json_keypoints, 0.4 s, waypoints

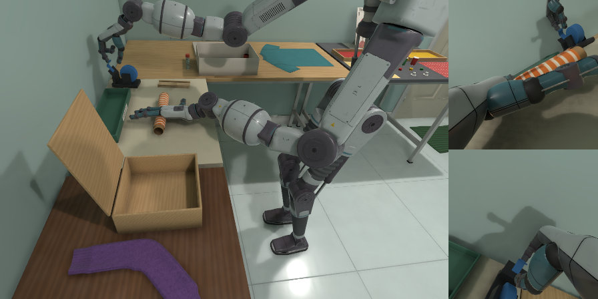R 911 -414 909, 6 -1 -100, 99 -10 6, 16, tips 21 33 153, 23 84 155, 8 55 93. L 680 -79 733, 46 -7 -88, -89 0 -46, 119, tips 155 -9 50, 37 -177 119, 6 -190 125. Base. Camera 555 830 1384, -13 -76 -64, -99 12 6
{"right": {"points": [904.3, -412.9, 1028.6, 893.3, -412.6, 907.7, 929.0, -416.2, 909.8], "thumb": [21.5, 32.8, 153.0], "index": [22.7, 83.5, 154.6], "middle": [8.4, 54.6, 92.7]}, "left": {"points": [624.1, -70.5, 839.4, 618.1, -79.5, 701.1, 741.2, -79.5, 765.7], "thumb": [154.9, -9.0, 49.5], "index": [37.3, -177.4, 119.1], "middle": [6.3, -189.8, 125.4]}, "base": [0.0, 0.0, 0.000]}

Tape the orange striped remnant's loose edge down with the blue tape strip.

{"right": {"points": [897.2, -412.2, 1023.1, 899.4, -413.2, 901.7, 934.8, -417.1, 907.8], "thumb": [21.7, 32.5, 153.0], "index": [23.0, 83.7, 154.9], "middle": [7.9, 54.6, 92.6]}, "left": {"points": [623.0, -69.5, 837.4, 617.2, -78.5, 699.1, 740.2, -78.5, 763.8], "thumb": [155.0, -8.8, 49.6], "index": [37.9, -177.8, 119.1], "middle": [6.1, -189.6, 125.3]}, "base": [-0.4, 0.1, 0.000]}
